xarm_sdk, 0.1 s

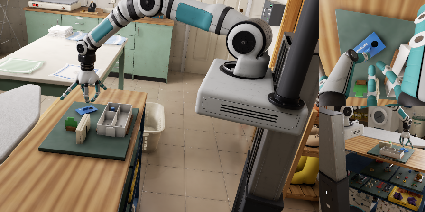R 723 -161 972, -1 0 -100, -85 53 0, 22, tips 0 -19 147, 113 -37 129, 11 16 147, -11 15 147, -113 -37 129. Camera 79 922 1582, 23 -86 -45, -95 -30 9
arm.set_servo_cartesian([723.1, -161.2, 972.1, 179.8, -0.3, -122.2])
arm.set_gripper_position(117)
arm.move_thumb(0.0, -18.7, 146.7)
arm.move_index(112.9, -36.6, 129.0)
arm.move_middle(11.0, 15.5, 147.0)
arm.move_ring(-11.0, 15.4, 146.7)
arm.move_little(-112.7, -36.5, 129.3)

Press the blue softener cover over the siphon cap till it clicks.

arm.set_servo_cartesian([737.7, -159.0, 957.8, 180.2, -0.1, -118.7])
arm.set_gripper_position(120)
arm.move_thumb(0.0, -19.5, 147.3)
arm.move_index(112.8, -35.8, 129.2)
arm.move_middle(11.3, 15.6, 147.0)
arm.move_ring(-11.2, 15.8, 146.9)
arm.move_little(-113.2, -36.7, 129.3)
